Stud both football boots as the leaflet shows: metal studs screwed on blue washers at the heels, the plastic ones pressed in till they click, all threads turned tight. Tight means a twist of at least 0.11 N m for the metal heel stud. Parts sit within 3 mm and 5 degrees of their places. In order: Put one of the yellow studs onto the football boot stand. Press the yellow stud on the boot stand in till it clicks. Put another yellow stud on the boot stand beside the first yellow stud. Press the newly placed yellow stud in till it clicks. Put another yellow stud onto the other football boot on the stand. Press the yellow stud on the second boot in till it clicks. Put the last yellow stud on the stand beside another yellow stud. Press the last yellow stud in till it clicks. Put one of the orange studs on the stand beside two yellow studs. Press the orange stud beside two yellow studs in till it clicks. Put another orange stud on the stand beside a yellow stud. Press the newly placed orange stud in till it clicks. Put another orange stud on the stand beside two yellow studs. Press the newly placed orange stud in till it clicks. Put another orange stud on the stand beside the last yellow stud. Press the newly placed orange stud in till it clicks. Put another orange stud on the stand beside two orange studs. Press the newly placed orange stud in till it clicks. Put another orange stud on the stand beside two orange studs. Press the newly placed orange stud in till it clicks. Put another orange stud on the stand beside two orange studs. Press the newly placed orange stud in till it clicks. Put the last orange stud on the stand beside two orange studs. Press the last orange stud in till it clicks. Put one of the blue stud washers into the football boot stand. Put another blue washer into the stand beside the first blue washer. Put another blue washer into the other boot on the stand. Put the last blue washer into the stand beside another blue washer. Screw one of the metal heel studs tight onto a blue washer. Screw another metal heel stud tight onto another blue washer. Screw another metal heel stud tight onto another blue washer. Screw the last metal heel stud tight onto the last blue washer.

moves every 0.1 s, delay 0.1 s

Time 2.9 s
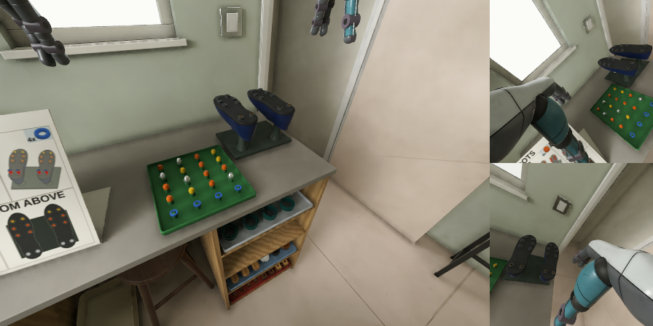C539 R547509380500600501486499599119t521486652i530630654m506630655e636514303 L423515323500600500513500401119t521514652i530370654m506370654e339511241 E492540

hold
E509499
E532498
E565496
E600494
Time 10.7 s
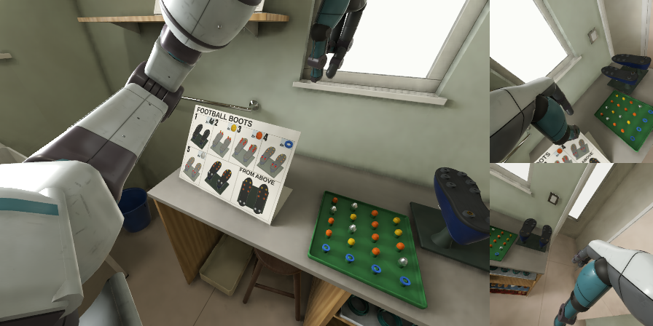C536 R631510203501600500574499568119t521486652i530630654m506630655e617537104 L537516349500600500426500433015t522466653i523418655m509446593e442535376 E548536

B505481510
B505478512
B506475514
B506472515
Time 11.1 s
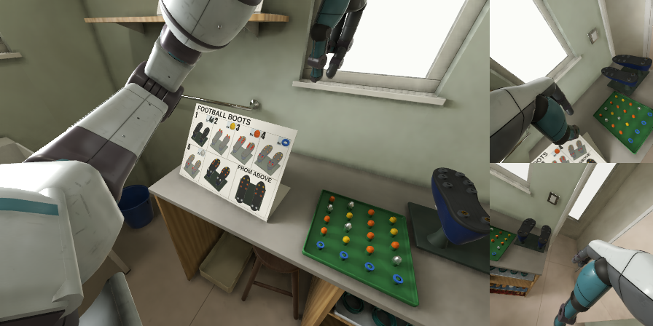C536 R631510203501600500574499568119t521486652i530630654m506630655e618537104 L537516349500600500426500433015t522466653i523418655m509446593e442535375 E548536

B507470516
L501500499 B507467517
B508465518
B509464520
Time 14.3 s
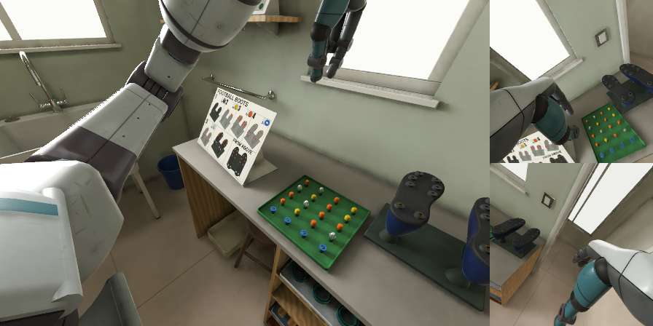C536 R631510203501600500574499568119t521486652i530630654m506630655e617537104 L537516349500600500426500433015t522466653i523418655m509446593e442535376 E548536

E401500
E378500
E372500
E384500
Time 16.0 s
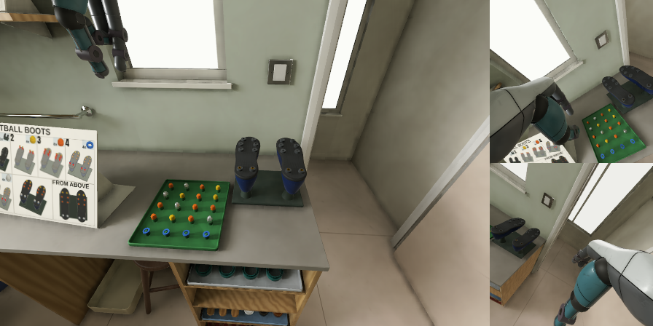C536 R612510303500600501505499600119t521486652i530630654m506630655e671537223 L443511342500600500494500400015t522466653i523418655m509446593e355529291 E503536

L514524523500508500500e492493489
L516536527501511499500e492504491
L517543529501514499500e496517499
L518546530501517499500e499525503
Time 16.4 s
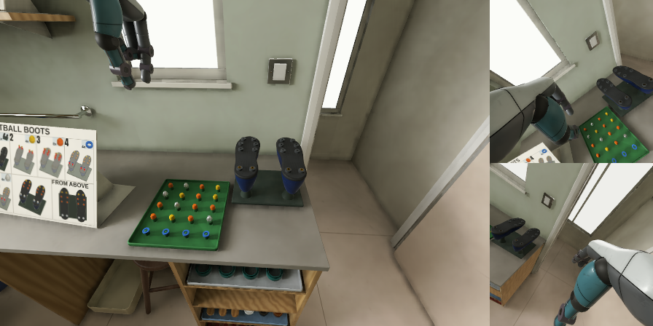C536 R612510303500600501504499600119t521486652i530630654m506630655e671537224 L449521351499600500481499402015t522466653i523418655m509446593e353525288 E503536

L519547531501519498500e502526505
L520547531501520498500
L519547531501520499500
L519547530501521499500
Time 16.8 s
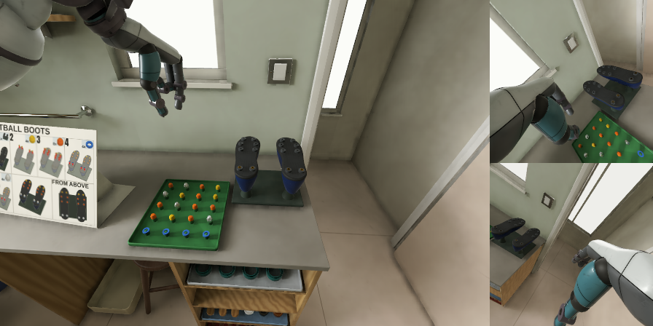C536 R612510303500600501504499600119t521486652i530630654m506630655e671537224 L457540364500600500455500410015t522466653i523418655m509446593e354535291 E503536

L519547530501522499500e511533512
L519547530501521499500
L519548530501521499500
L517549526501520499500
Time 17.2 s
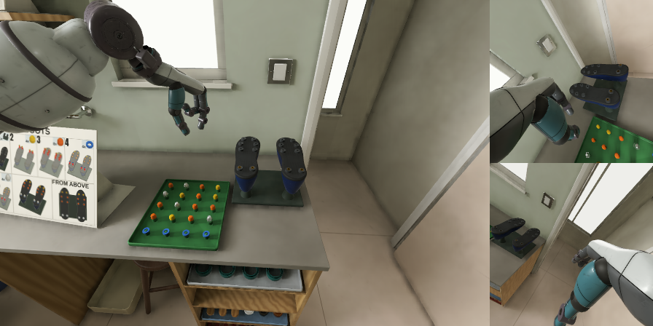C536 R612510303500600501504499600119t521486652i530630654m506630655e671537224 L465559376500600500431500428015t522466653i523418655m509446593e359547297 E503536

L514552521501518499500
L508554513501516499500
L503554506501514499500e503525497
L501547501500511499500e500519495
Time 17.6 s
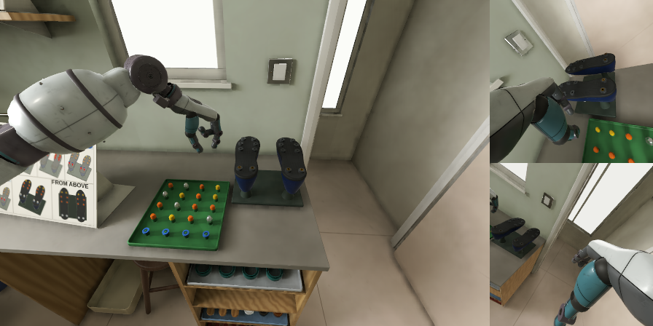C536 R612510303500600501504499600119t521486652i530630654m506630655e671537224 L469580384501600501415501448015t522466653i523418655m509446593e365559301 E503536

L500537500500508500500e500515496
L500527500500505500500e500512497
L501521500e500510497
L501514500e499505497
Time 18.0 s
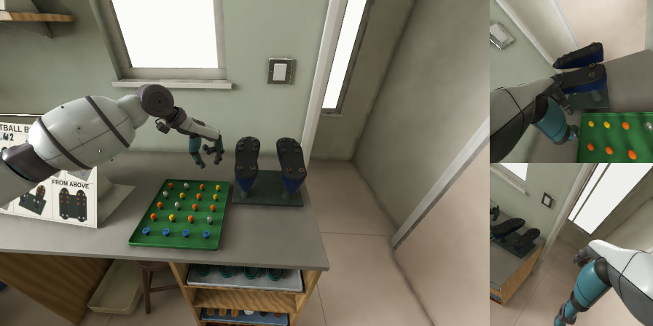C536 R612510303500600501504499600119t521486652i530630654m506630655e671537224 L470594384501600500410501457015t522466653i523418655m509446593e365565299 E503536

L500509499
hold
L500501500
hold
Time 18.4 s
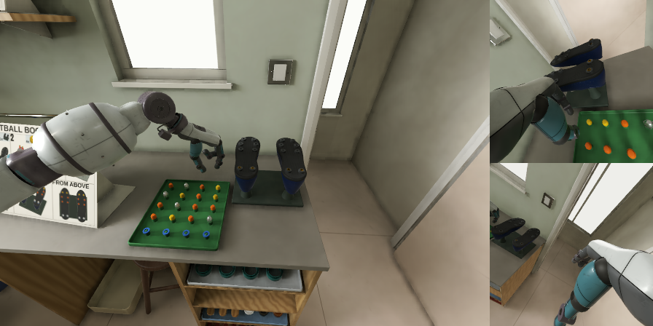C536 R612510303500600501504499600119t521486652i530630654m506630655e671537224 L470598384502600500410502457015t522466653i523418655m509446593e365567298 E503536

hold
L500500500
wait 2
L503509498t500499500i500502500
L507519497t500494499i500507499m500500499
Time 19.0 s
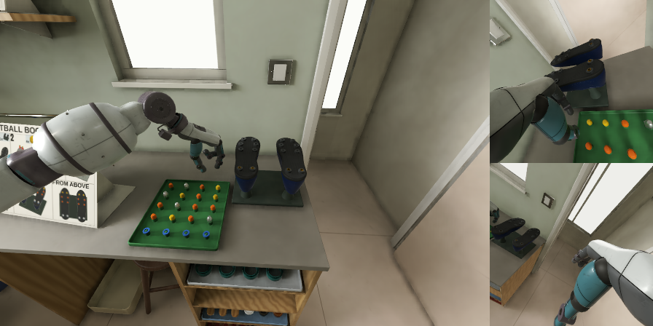C536 R612510303500600501504499600119t521486652i530630654m506630655e671537224 L470598384502600500410502457015t522466653i523418655m509446593e365567298 E503536

L510529495t500498500i500502500m499500500
L511532495m500500501
L509531496m500500501
L506526497501500500500
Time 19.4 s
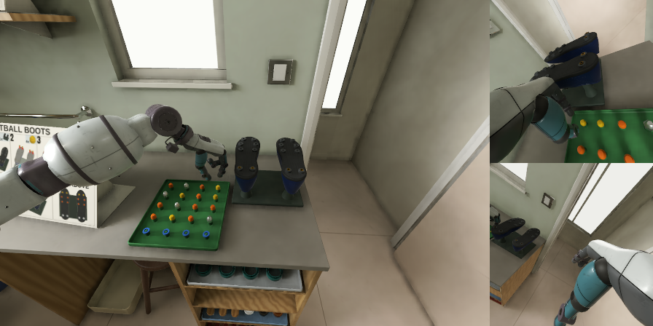C536 R612510303500600501504499600119t521486652i530630654m506630655e671537223 L473609383502600500410501457010t522464653i523421655m508446593e366572298 E503536

L502519498
L501515499
L500510500e499501499
L500508500
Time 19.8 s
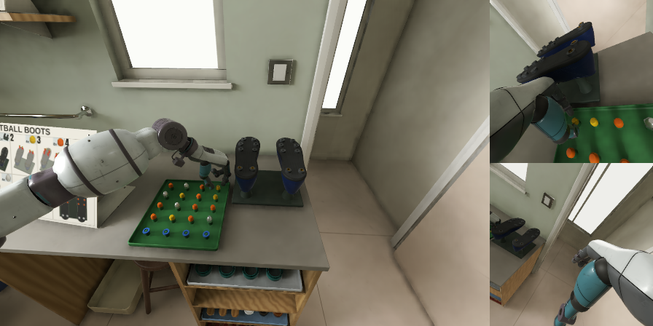C536 R612510303500600501504499600119t521486652i530630654m506630655e671537224 L475617382502600501410502457011t521464653i523420655m508446593e367576297 E503536

hold
hold
L500500500
hold
hold
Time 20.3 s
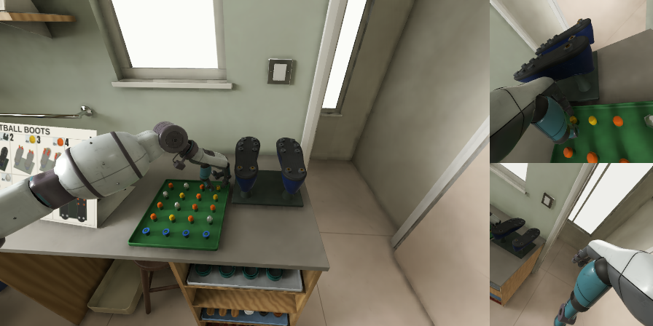C536 R612510303500600501504499600119t521486652i530630654m506630655e671537224 L475619382502600501410502457011t521464653i523420655m508446593e367576297 E503536

Lt500496500i500505500
Lt500495500i501506500
Lt500495500i501507500
Lt500495500i501506500
Lt499500500i500502500
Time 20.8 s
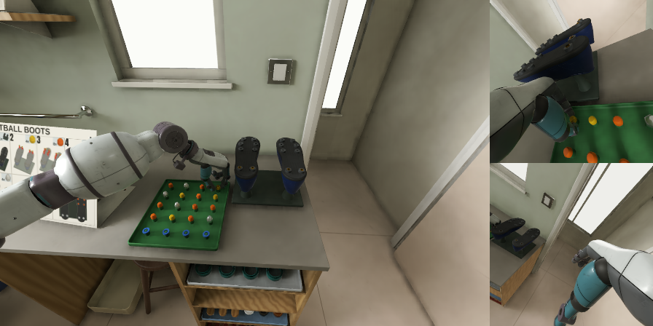C536 R612510303500600501504499600119t521486652i530630654m506630655e671537224 L475619382502600501410502457004t522460653i524426655m508446593e367576297 E503536

Lt501494498i501507497m500500498
Lt501488496i502513495m500501496
Lt502483495i503516494
Lm500500496
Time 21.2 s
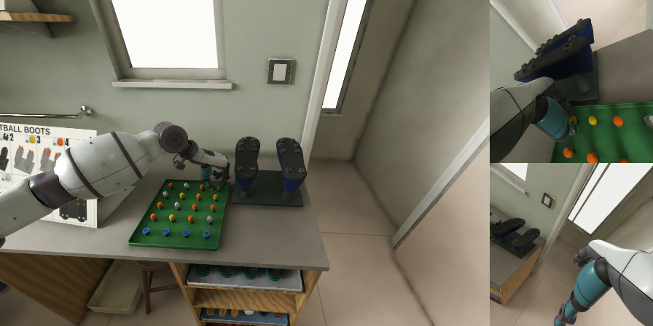C536 R612510303500600501504499600119t521486652i530630654m506630655e671537224 L475619382502600501410502457002t521459653i524428655m508446591e367576297 E503536

Lm500500496
Lm500500496
Lm500500496
hold
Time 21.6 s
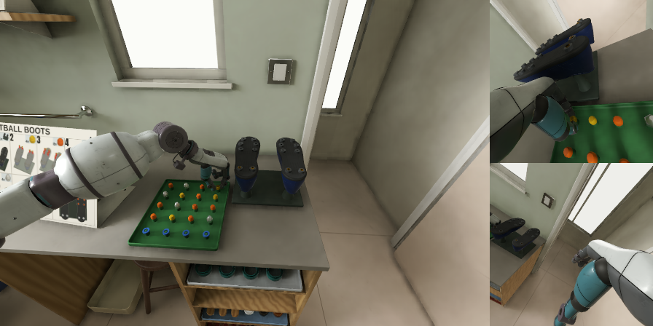C536 R612510303500600501504499600119t521486652i530630654m506630655e671537224 L475619382502600501410502457000t521458653i525428655m508446587e367576297 E503536

Lm500500496
L500498499
L500494499m500500497
L500489500m500499497
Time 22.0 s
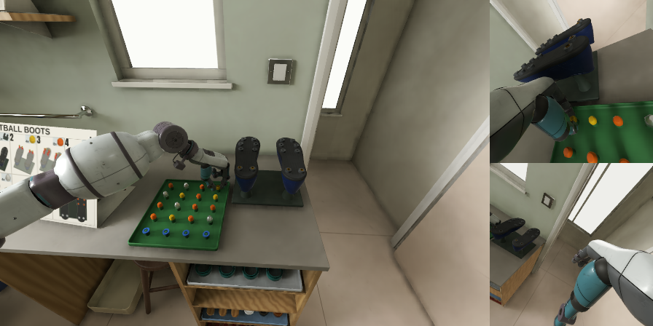C536 R612510303500600501504499600119t521486652i530630654m506630655e671537224 L475619382502600501410502457000t521458653i525428655m508446582e367576296 E503536

L500484500
L500475500
L500464500
L500454501e501481508
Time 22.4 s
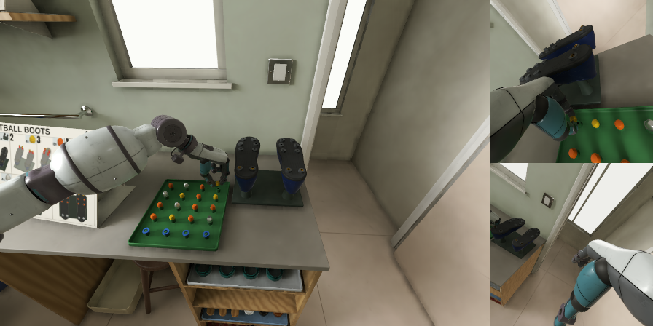C536 R612510303500600501504499600119t521486652i530630654m506630655e671537224 L475612382502600501410502457001t521458653i525428655m509445579e367574297 E503536

L501446500e501476509
L502443500e503475511
L503443501e506476512
L511451506e513478517
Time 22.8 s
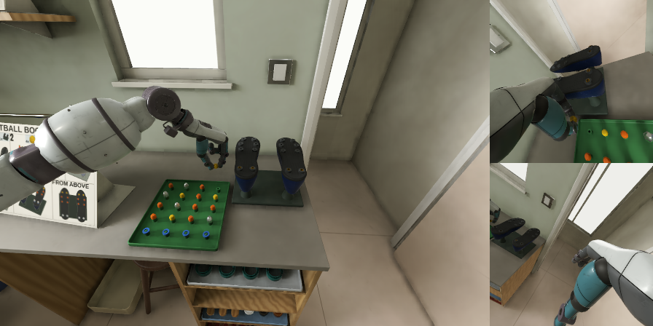C536 R612510303500600501504499600119t521486652i530630654m506630655e671537224 L475591382502600502410502457001t521458653i525428655m509445579e367565301 E503536

L525462512
L539478517t503485495m500499500
L548490521
L553498523
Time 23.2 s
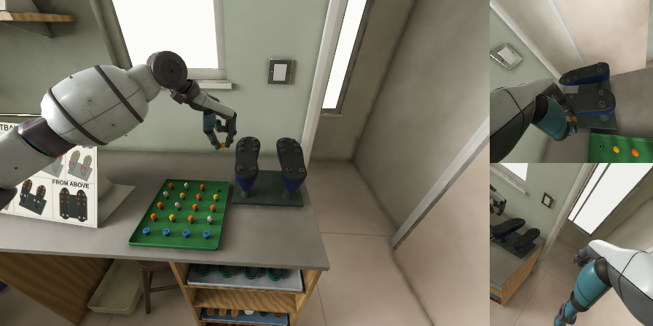C536 R612510303500600501504499600119t521486652i530630654m506630655e671537224 L482576385502600501410502457001t521458653i525428655m509445579e376558310 E503536

L554501523e547495528
L553500523e547493525
L553500524e549494523
L553501524e549495520
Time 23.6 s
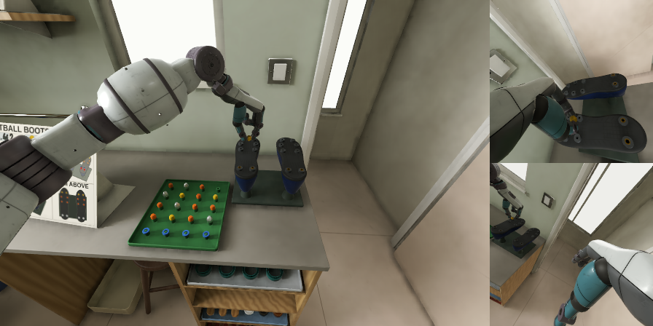C536 R612510303500600501504499600119t521486652i530630654m506630655e671537224 L506574395501600500410501457002t522458653i525428655m509444579e396556322 E503536

L553501524e551495518
L553501523e552492516
L552500523
L546502521
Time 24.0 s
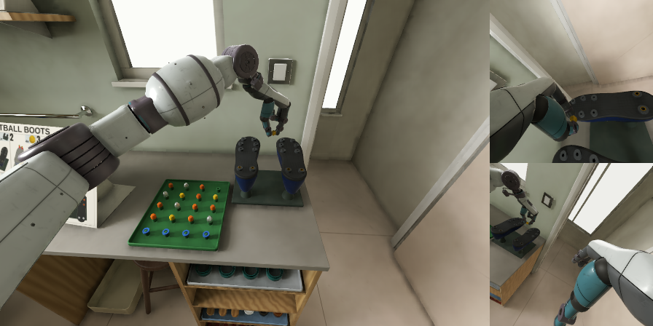C536 R612510303500600501504499600119t521486652i530630654m506630655e671537224 L528574405501600500410501457002t522458653i525428655m509444579e418553330 E503536

L538506517
L526510512
L514513507
L505514504
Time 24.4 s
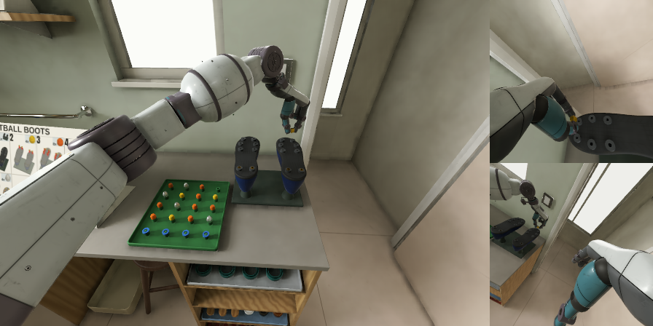C536 R612510303500600501504499600119t521486652i530630654m506630655e671537224 L543576412501600500410501457002t522458653i525428655m509444579e436551333 E503536

L501512501
L500508500
hold
hold
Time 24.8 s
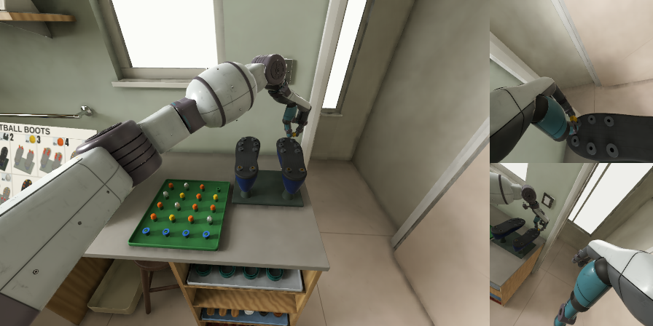C536 R612510303500600501504499600119t521486652i530630654m506630655e671537224 L546580413501600501410502457002t522458653i525428655m509444579e437554333 E503536

hold
hold
hold
L500504500
L501508501
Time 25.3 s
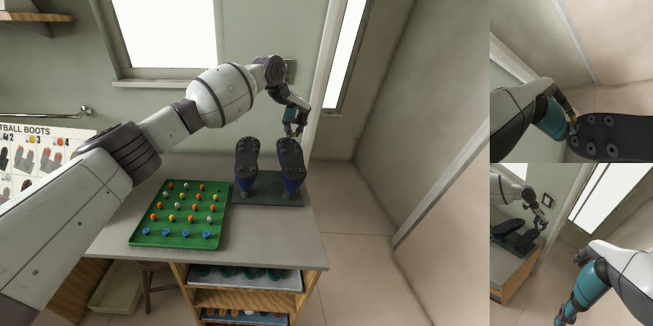C536 R612510303500600501504499600119t521486652i530630654m506630655e671537224 L546581413502600501410502457002t522458653i525428655m509444579e437554333 E503536

L501508501
L501505501t504485496
L500504500
L500504499e498499500
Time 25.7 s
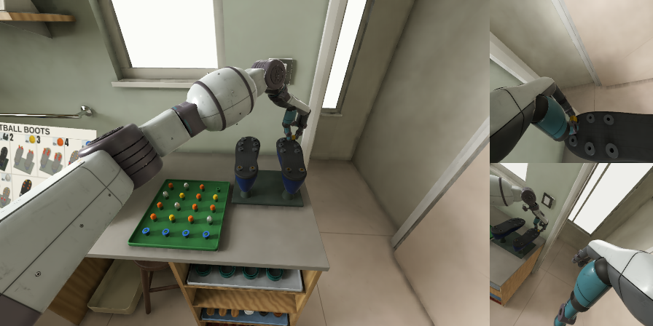C536 R612510303500600501504499600119t521486652i530630654m506630655e671537224 L546584414502600501410502457002t523458653i525428655m509444579e437555333 E503536

hold
L500501500
hold
hold
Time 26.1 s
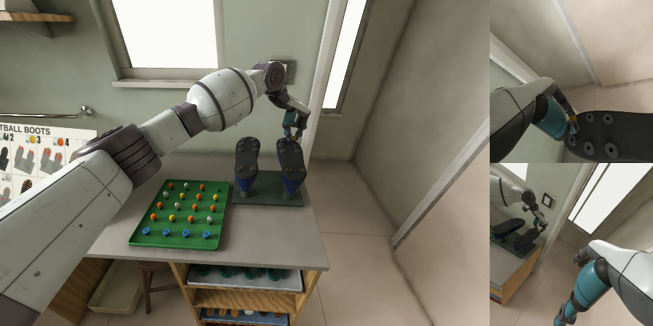C536 R612510303500600501504499600119t521486652i530630654m506630655e671537224 L546585414502600501410502457002t523458653i525428655m509444579e437555333 E503536

Lt502488496i501512496
Lt500496499i500504499
Lt500501500i500499500
hold
Lt500501500i500499500
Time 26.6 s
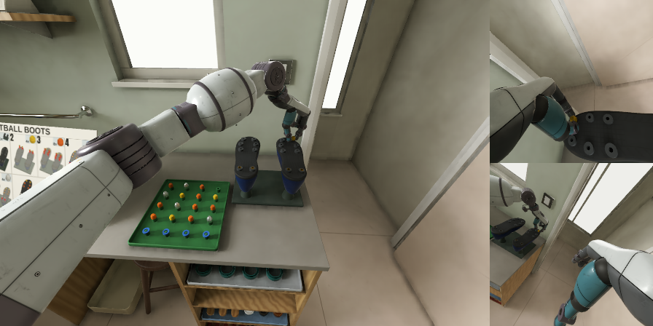C536 R612510303500600501504499600119t521486652i530630654m506630655e671537224 L546585414502600501410502457003t523459653i524427655m509444579e437555333 E503536

hold
Lt501503500i500497500
Lt500506500i499494500m500501503
Lt499506500i499494500m500502505
Lt499506500i499497500m500501509
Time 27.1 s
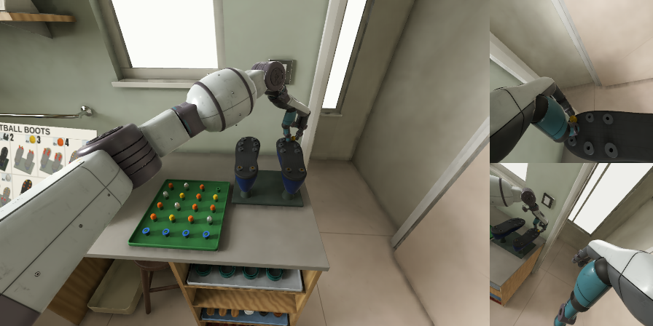C536 R612510303500600501504499600119t521486652i530630654m506630655e671537224 L546585414502600501410502457008t523461653i524423655m509444580e437555333 E503536

Lt498505500m500499506
L499500500m500500504
L499499500m500500503
L500495500t499502501m500500503
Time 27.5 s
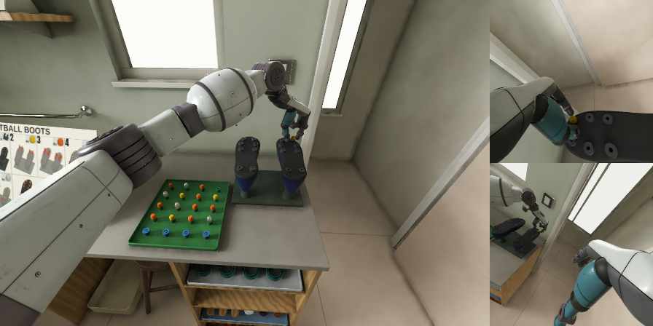C536 R612510303500600501504499600119t521486652i530630654m506630655e671537224 L546585414501600501410502457014t522466653i524420655m509445587e437555333 E503536

L500490500t499501501m500500503
L501488500m500500503
L501488499t500497500
L502493499t500497500
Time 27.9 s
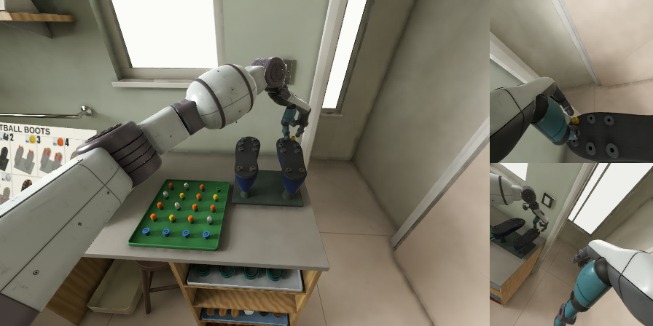C536 R612510303500600501504499600119t521486652i530630654m506630655e671537224 L546582414502600501410502457015t521467654i523420655m509446591e437553333 E503536

hold
hold
hold
Lt500497500i500502500
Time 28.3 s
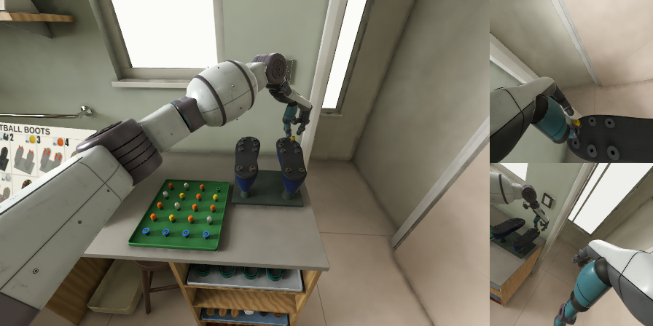C536 R612510303500600501504499600119t521486652i530630654m506630655e671537224 L546580413502600501410502457012t521465654i523420655m509446593e437553333 E503536

Lt500494500i500506500
hold
Lt500494500i501506500
Lt500495500i501506500
Lt500495500i501506500
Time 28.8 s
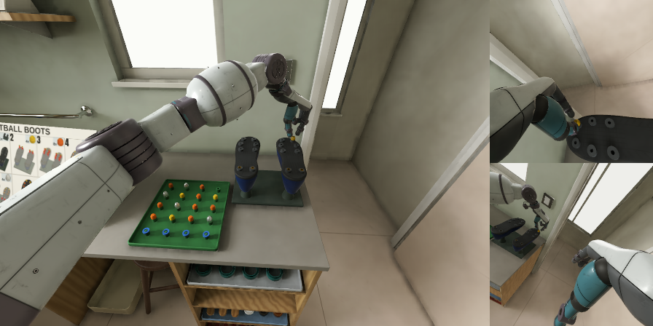C536 R612510303500600501504499600119t521486652i530630654m506630655e671537224 L546580413502600501410502457003t521458654i524426655m509446593e437553333 E503536

Lt500494500i501506500
Lt500495500i501506500
Li500504500
L500503500t501493498i501508498m500500499
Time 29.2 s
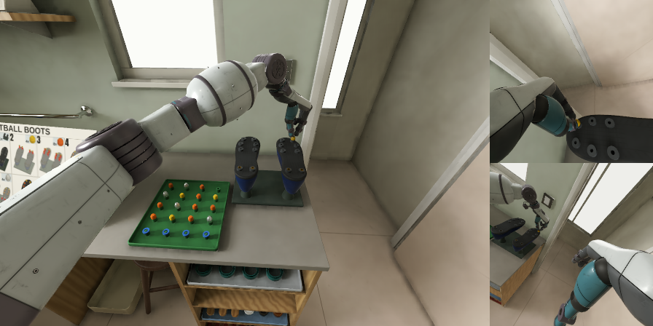C536 R612510303500600501504499600119t521486652i530630654m506630655e671537224 L546580413502600501410502457000t522452654i525433656m509446593e437553333 E503536

L499506500t501486495i502514495m500500496
L499508500t500492498i501506498
L500510501t502483494i503516494m500500496
L500513501t503473489i505527488m500500496
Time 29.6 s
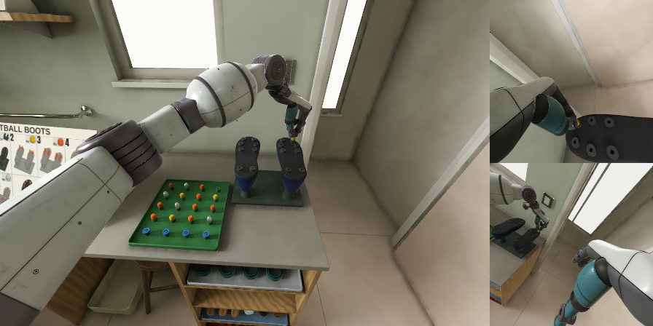C536 R612510303500600501504499600119t521486652i530630654m506630655e671537224 L546581413502600501410502457000t521450653i525435655m509446589e437553333 E503536

L500514501t503475490i504525489m500500496
L500514501m500500496
Lm500500496
Lm500500496
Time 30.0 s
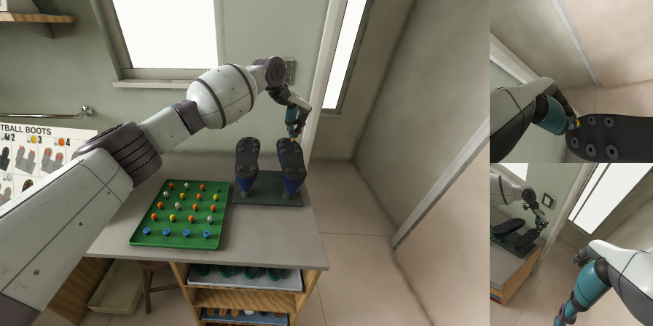C535 R612510303500600501504499600119t521486652i530630654m506630655e671537224 L547581414502600502410503457000t521449653i526436655m509445584e437554334 E503536

Lm500499497
L500512501i503524490
L500506501t502485494i501514494m500500502
L500498501t501503499i499496499m500500507
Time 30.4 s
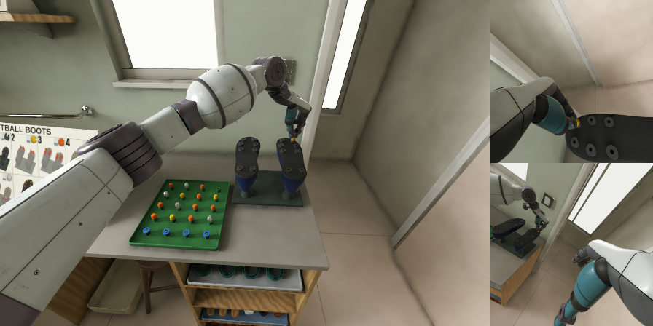C535 R612510303500600501504499600119t521486652i530630654m506630655e671537224 L546581414502600502410503457000t521449653i526436655m509445580e437554334 E503536

L500492501t501516500i498484500m500500507
L498486499t501517501i498480501m500500508e498490501
L489484493t500513501i498487501m500500506e485491499
L478485486i499495500m500500503
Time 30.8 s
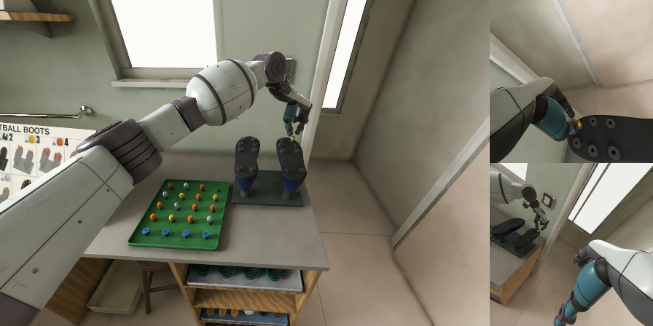C536 R612510303500600501504499600119t521486652i530630654m506630655e671537224 L546578413502600501410502457008t522461653i524422655m509445588e437552333 E503536

L466491480m500500502
L458496476
L453499474
L452500472e447507485
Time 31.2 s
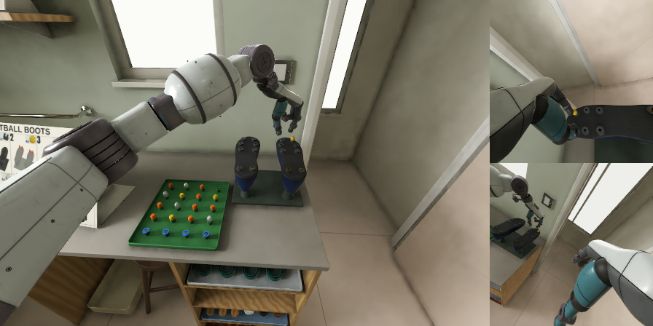C536 R612510303500600501504499600119t521486652i530630654m506630655e671537224 L534574406501600502410502457015t521466653i523417655m509445592e422552331 E503536

L452500471e448505483
L452500471e450505481
L452501471e451507478
L452500472e453505476
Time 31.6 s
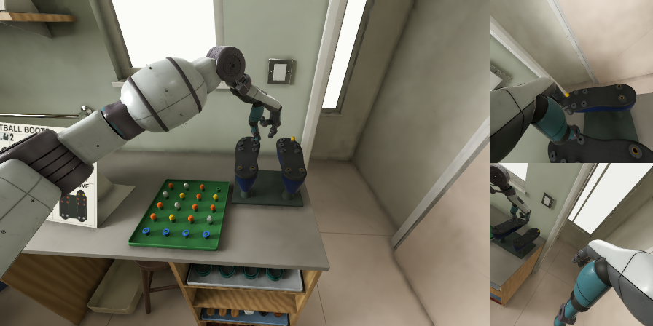C536 R612510303500600501504499600119t521486652i530630654m506630655e671537224 L517574395502600502410503457015t521466653i523417655m509445593e400555324 E503536

L452499472e454504474
L452500471e455503472
L452501471e456503470
L452501473e458502468
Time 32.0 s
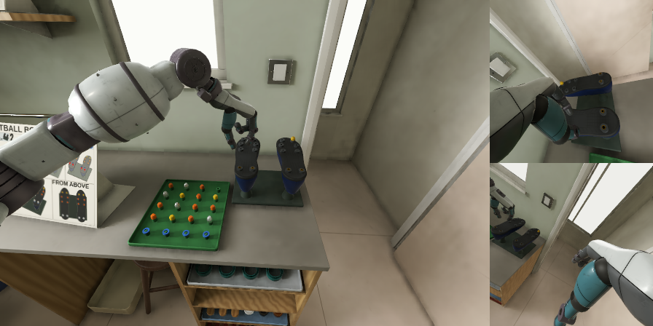C536 R612510303500600501504499600119t521486652i530630654m506630655e671537224 L494574382502600502410502457015t521466653i523417655m509445593e380558313 E503536

L457510475e462504468
L464521479e467507469
L477536486e478514476
L489547494e487517483
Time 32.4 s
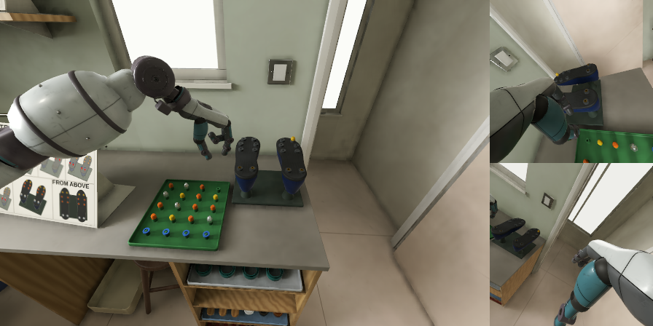C536 R612510303500600501504499600119t521486652i530630654m506630655e671537224 L479577373502600502410502457015t521466653i523417655m509445593e364559299 E503536

L497553498
L499551500
L500543500
L500533500
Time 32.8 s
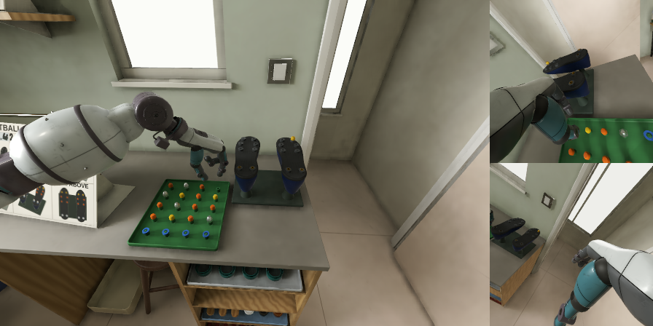C536 R612510303500600501504499600119t521486652i530630654m506630655e671537224 L474595370501600501410502457015t521466653i523417655m509445593e360567293 E503536

L500524500
L500519500
L500513500
L500509500
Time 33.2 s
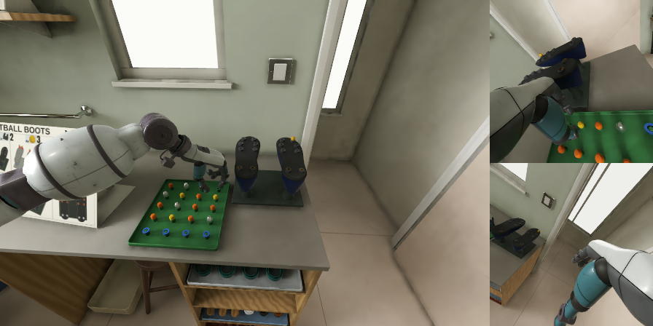C536 R612510303500600501504499600119t521486652i530630654m506630655e671537224 L474609370502600501410502457015t521466653i523417655m509445593e360572292 E503536

hold
hold
hold
hold
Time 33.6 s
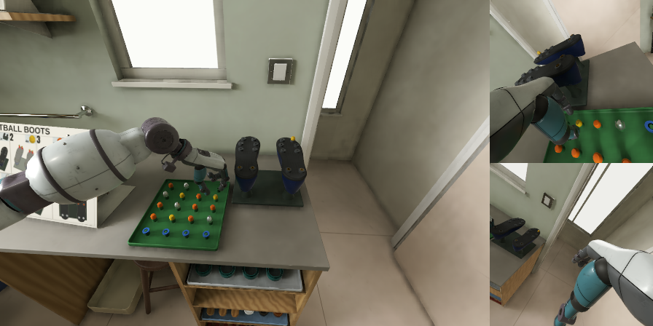C536 R612510303500600501504499600119t521486652i530630654m506630655e671537224 L474612370502600501410502457015t521466653i523417655m509445593e360573291 E503536

hold
L501507499t500497499i500503499
L502514499t500492498i501508498m500501498
L501517499t500497499i500503499m500501500e500503498
L500513500t501493498i501507498m500500498
L500509500t501487496i502513496m500500496
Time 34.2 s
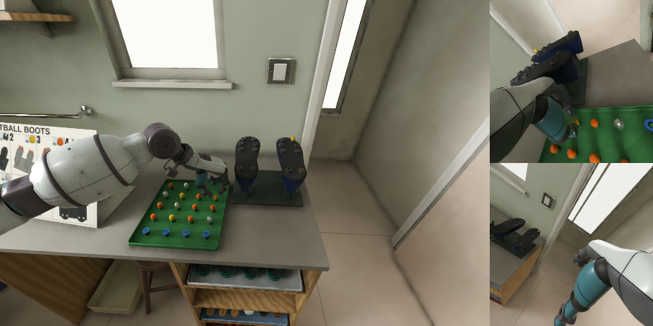C536 R612510303500600501504499600119t521486652i530630654m506630655e671537224 L474616369501600501410502457007t522461652i524422654m509446592e361575291 E503536

L501507499t502482495i503518495
L500504500t501488497i502511497m500500496
Lt501490498i501509498m500500496
Lt501495499i501505499m500500496
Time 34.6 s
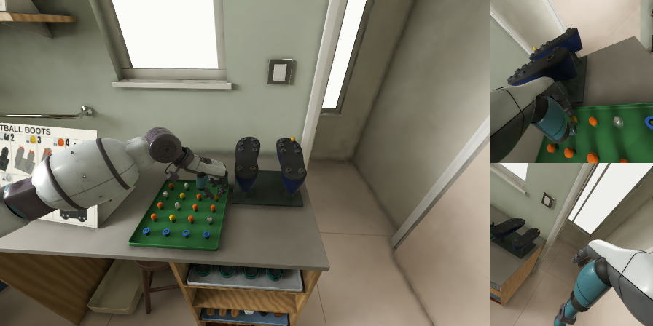C536 R612510303500600501504499600119t521486652i530630654m506630655e671537224 L474618370502600501410502457000t522457651i524427653m509446588e361575291 E503536

Lt501498500i500502500m500500496
Lt501500500i500499500m500500496
Lt500502500i499498500
Lt500503501i499497501m500499499
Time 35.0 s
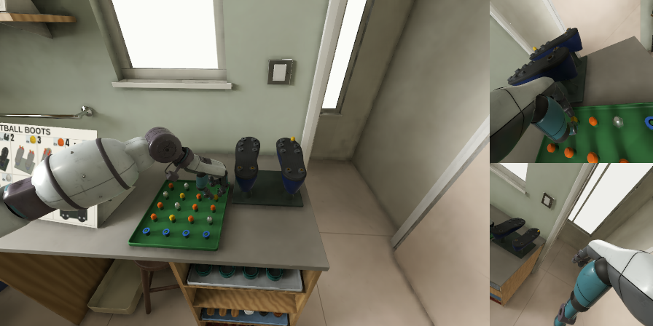C536 R612510303500600501504499600119t521486652i530630654m506630655e671537224 L474618370502600501410502457002t522458652i524426654m509446582e360575291 E503536

Lt500501501i500499501m500500502
Li500501500m500500504
L501500499t500493498i501507498
L501501498t500500501i500499501m500500510
